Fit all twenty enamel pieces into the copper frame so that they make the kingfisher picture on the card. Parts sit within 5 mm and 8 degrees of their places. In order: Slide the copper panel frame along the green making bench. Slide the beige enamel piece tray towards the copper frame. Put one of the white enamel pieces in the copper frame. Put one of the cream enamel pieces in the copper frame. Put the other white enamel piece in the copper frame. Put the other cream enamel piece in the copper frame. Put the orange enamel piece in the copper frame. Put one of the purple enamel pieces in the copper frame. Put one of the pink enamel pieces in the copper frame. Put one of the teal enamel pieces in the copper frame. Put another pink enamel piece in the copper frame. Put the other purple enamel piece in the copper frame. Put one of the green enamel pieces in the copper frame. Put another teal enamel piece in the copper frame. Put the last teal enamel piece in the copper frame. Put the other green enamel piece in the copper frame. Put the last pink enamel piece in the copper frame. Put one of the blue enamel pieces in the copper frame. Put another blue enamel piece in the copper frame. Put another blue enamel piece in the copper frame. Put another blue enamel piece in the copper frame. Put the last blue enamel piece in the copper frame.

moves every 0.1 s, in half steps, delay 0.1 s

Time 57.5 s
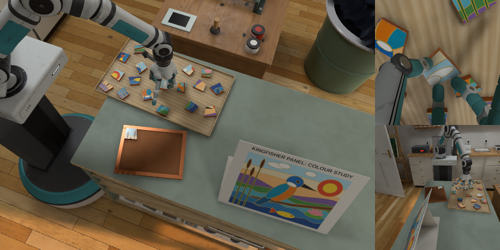C565 R481764421500600501599500512034t500476648i612464629m516524648r487520648l388464629e403634406

R464496401498418500500
R464498401500418500500
R464498401500418500500
R464498401498418500500
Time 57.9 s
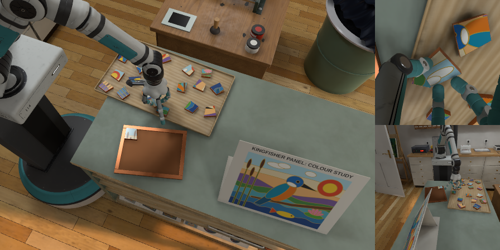C565 R473764399500600501573499568034t500476648i612464629m516524648r487520648l388464629e399629396

R462500401498420500500
R465504405498424500500
R469506415498430501500
R474508434498444501500
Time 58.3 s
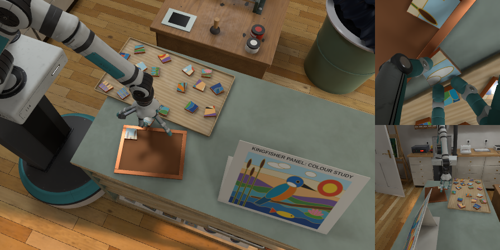C565 R465765378500600500523499597034t500476648i612464629m516524648r487520648l388464629e396628387

R482510455500462500500
R489506475500480500500
R494500490498492500500
hold
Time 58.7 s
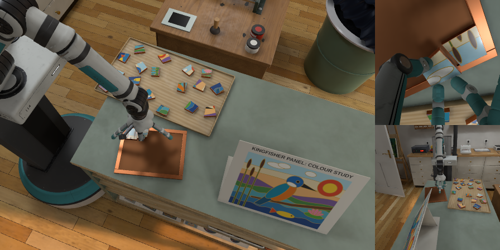C565 R462767369500600500498500600034t500476648i612464629m516524648r487520648l388464629e396628384

hold
hold
R500500498500504500500
R503504497
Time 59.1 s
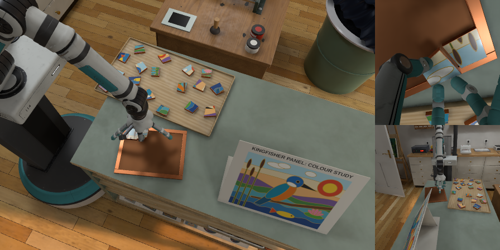C565 R462767369500600500498500600034t500476648i612464629m516524648r487520648l388464629e396628384

R501510496
R497512497
R492508500
R489504502
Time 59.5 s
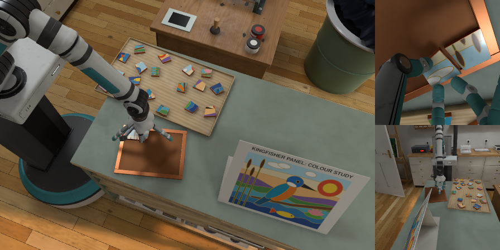C565 R463769369500600500499500600034t500476648i612464629m516524648r487520648l388464629e397629384

R492504500
R496508501
R497506505
R496502507
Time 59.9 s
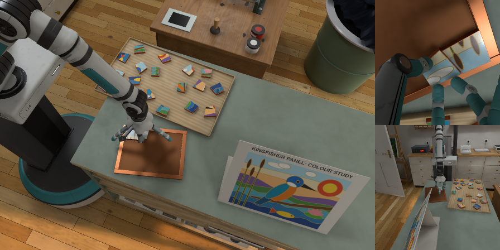C565 R462771369500600500499500600034t500476648i612464629m516524648r487520648l388464629e398630384

R497498505
hold
hold
Rt500491499m502502500r497505500
Rt500493498m503504500
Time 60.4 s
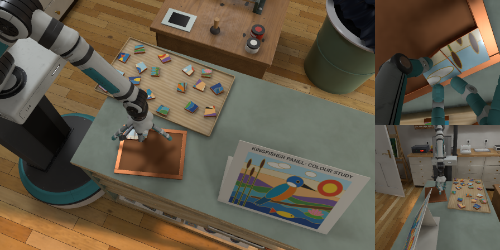C565 R462771370500600500499500600034t500476648i612464629m516524647r487520648l388464629e398630384

Rt500493498m504506500r497505499
R498498500t500490499m502504500r497504500
Rt500491500m501500500r498501499
Rt500495501
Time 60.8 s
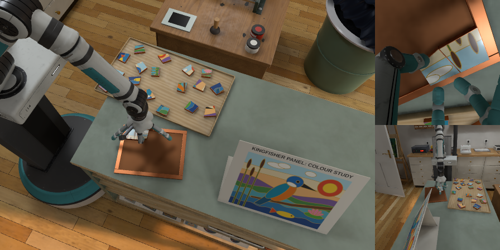C565 R462771370500600500499500600049t500465646i612464629m519528647r484525648l388464629e398630384

Rr499500499
hold
Rt500501500
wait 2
R498490500m500500499
R498478501500502500500
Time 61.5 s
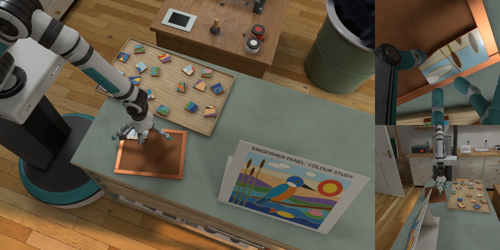C565 R462771370500600500499500600050t500463647i612464629m519526647r482525647l388464629e398630384

R496470516500506498500
R494468536500512498500
R490472568500524500500
R490480594502532500500
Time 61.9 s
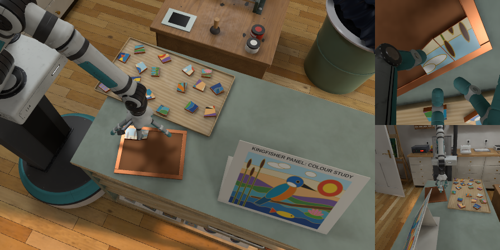C565 R461765374501600500504500600050t500463647i612464629m519526646r482525647l388464629e394626387

R490490613502538500500
R488496620500542500500
R487498624500542500500
R485498624502542500500
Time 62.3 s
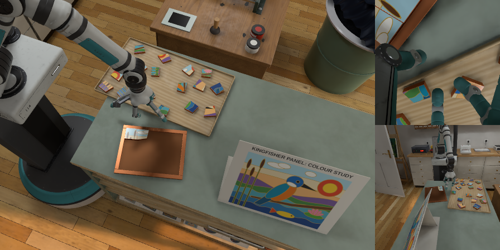C565 R459763402500600499536501593050t500463647i612464629m519526646r482525647l388464629e391624400

R486498622502542500500
R488500622502542500500
R487500624502542500500
R488502622502542499500
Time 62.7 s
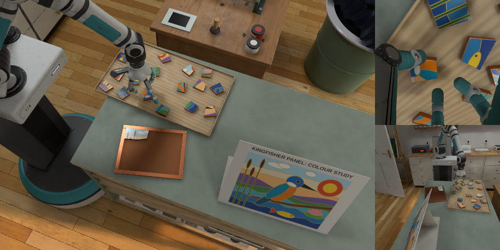C565 R457763429500600499564501577050t500463647i612464629m519526646r482525647l388464629e391625412

R489506610502538499500
R492510597502532500500
R494512568502524500500
R494512542502514500500
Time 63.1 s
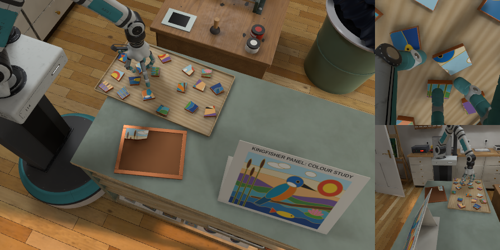C565 R455765451500600499581501559050t500463647i612464629m519526646r482525647l388464629e392628421

R495506519502506500500
R499500506502502499500
hold
hold
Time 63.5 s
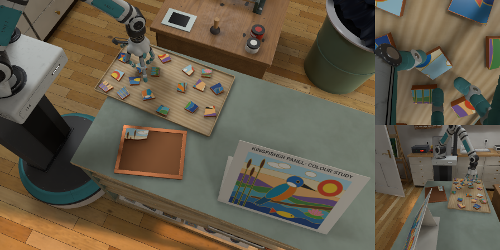C565 R455767457500600500585500553050t500463647i612464629m519526646r482525647l388464629e393630424

Rm498497500
hold
hold
hold
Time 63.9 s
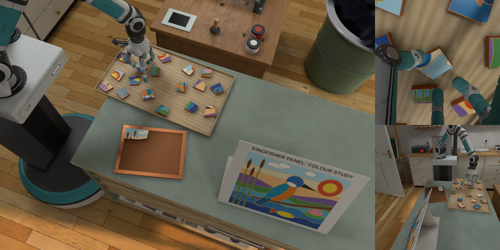C565 R455767457500600500585500553048t500463647i612464629m517524646r482525647l388464629e393630424

hold
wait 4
R499512496
R499524494
R501524496
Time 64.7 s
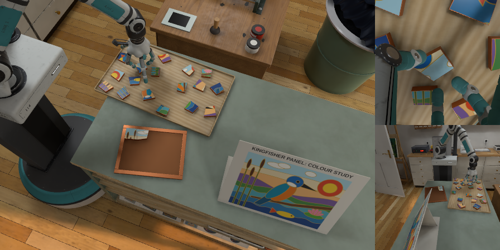C565 R455769456500600500585500553048t500463647i612464629m517524646r482525647l388464629e393630424

R500514500
hold
hold
hold
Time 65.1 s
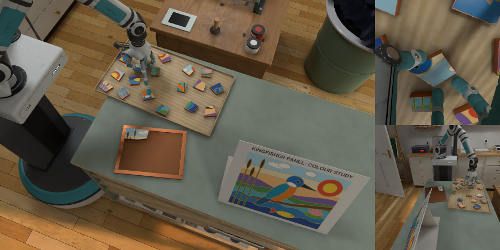C565 R455772456500600500585500553048t500463647i612464629m517523646r482525647l388464629e395632425

hold
Rt500510501m497495501r503495501
hold
Rt500511500m497495501r504494500
Rt500511498m497496499r503495499
Rt500515496m496495499r505493497
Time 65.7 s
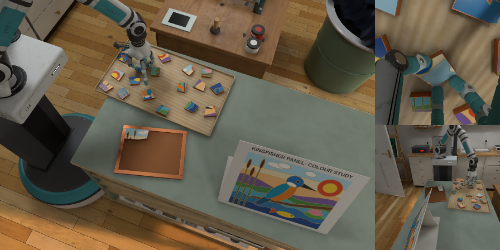C565 R455772456500600500585500553036t500472648i612464629m515520648r485522648l388464629e395632425

Rt500515495m494493497r506490496
Rt500517493m494491496r506489495
Rt500517492m494489495r504488495
Rt500518490m496488495r503487495
Rt500517490m497487495r501485495
hold
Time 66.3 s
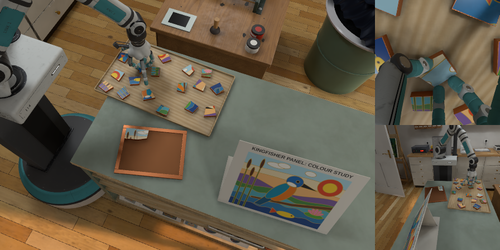C565 R455771456500600500585500553033t500476648i612464629m513521649r486522648l388464629e395632425

hold
R499484498
R497470495500498500500
R500466482500494500500
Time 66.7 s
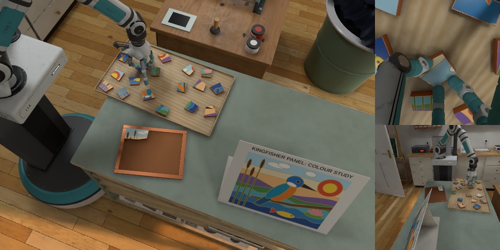C565 R455770456500600500585500553033t500476648i612464629m513520649r486522649l388464629e395632424

R507472463500490500500
R512480429500480500500
R519486402500472500500
R523492384500468500500
